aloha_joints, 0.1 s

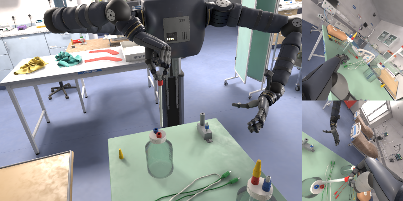R joints 110 54 -97 106 107 -52 -33, 543 -150 385, 32 -3 -95, 21 98 4, 0, tips 15 38 124, 16 56 125, 6 45 63, -10 43 56, -22 42 51. L joints 64 65 -114 100 48 32 93, 463 170 141, -7 -96 -26, -100 7 0, 96, tips 15 30 112, 21 -124 112, 4 -124 114, -13 -125 110, -29 -120 89. Torso joints 771. Base. Camera 1173 -233 652, -87 7 -48, 12 99 -8
[1.119, 1.136, -1.982, 1.737, 0.841, 0.560, 1.631, 1.00, 0.015, 0.030, 0.112, 0.021, -0.124, 0.112, 0.004, -0.124, 0.114, -0.013, -0.125, 0.110, -0.029, -0.120, 0.089, 1.911, 0.947, -1.698, 1.858, 1.865, -0.910, -0.576, 0.00, 0.015, 0.038, 0.124, 0.016, 0.056, 0.125, 0.006, 0.045, 0.063, -0.010, 0.043, 0.056, -0.022, 0.042, 0.051, 0.771, 0.000, 0.000, 0.000]

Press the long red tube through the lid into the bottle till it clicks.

[1.118, 1.137, -1.982, 1.737, 0.840, 0.561, 1.632, 1.00, 0.014, 0.031, 0.112, 0.021, -0.123, 0.112, 0.004, -0.124, 0.114, -0.013, -0.125, 0.110, -0.029, -0.121, 0.089, 1.864, 0.953, -1.667, 1.767, 1.939, -0.945, -0.753, 0.00, 0.016, 0.049, 0.120, 0.018, 0.046, 0.121, 0.006, 0.045, 0.062, -0.010, 0.043, 0.055, -0.022, 0.042, 0.051, 0.771, 0.000, 0.000, 0.000]
